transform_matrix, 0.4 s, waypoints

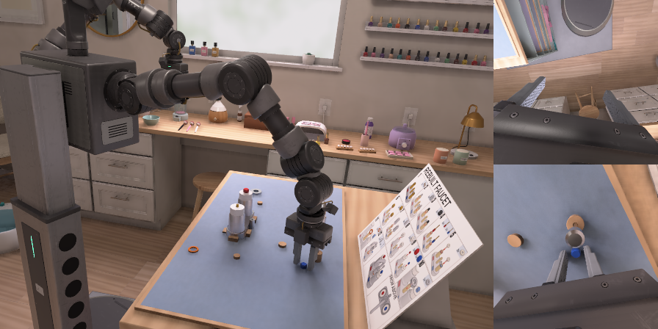R 107 -819 25, 0 0 -100, -6 -100 0, 31. L 456 -20 299, 0 0 -100, 0 100 0, 110. Base. Camera -699 -1145 619, 78 51 -36, 56 -82 6
right matrix: 0.998 -0.057 0.001 0.107 -0.057 -0.998 0.000 -0.819 0.001 0.000 -1.000 0.025; gripper: 0.031
left matrix: -1.000 0.000 -0.001 0.456 0.000 1.000 0.001 -0.020 0.001 0.001 -1.000 0.299; gripper: 0.110
base: 0.000 0.000 0.000

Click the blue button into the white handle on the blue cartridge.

right matrix: 0.998 -0.057 0.001 0.108 -0.057 -0.998 0.002 -0.819 0.001 -0.002 -1.000 0.025; gripper: 0.008
